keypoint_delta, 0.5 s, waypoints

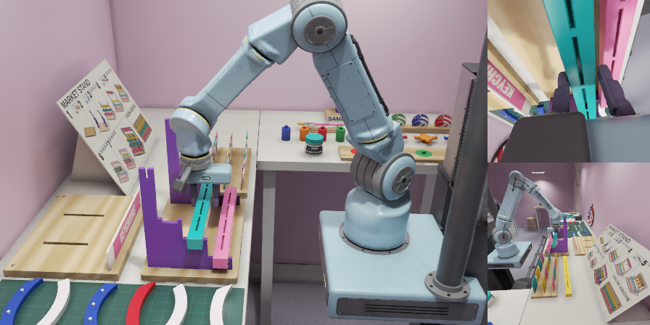R -104 579 1001, 0 100 0, 100 0 -5, 36. Base. Camera 1498, 0 44 90, 100 0 0

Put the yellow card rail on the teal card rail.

R500443517502500500502499500 B500500500
